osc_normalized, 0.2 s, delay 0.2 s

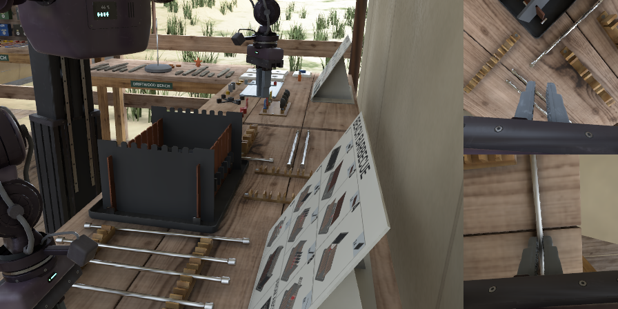R 563 -491 14, 22 10 -97, 40 -92 0, 7. L 384 277 202, -1 0 -100, -90 43 1, 14. Base. Camera 1006 -745 457, -54 77 -34, 81 58 2

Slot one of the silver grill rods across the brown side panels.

[-0.003, 0.002, 0.069, 0.000, 0.000, 0.000, 1.00, 0.000, 0.000, 0.000, 0.000, 0.000, 0.000, 0.74, 0.000, 0.000, 0.000]
